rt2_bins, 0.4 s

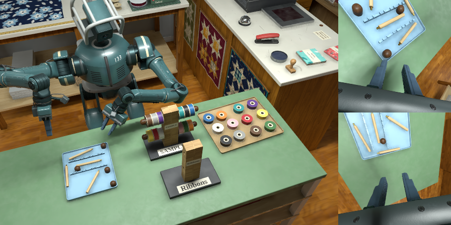R 498 -303 254, 34 -10 -93, 94 5 34, 32. L 423 -78 89, 14 -57 -81, -74 -60 29, 33. Base. Camera 1420 -86 1219, -65 21 -73, 31 95 -1

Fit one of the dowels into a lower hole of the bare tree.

0 128 128 128 128 128 128 180 149 60 112 148 88 63 180 128 128 128
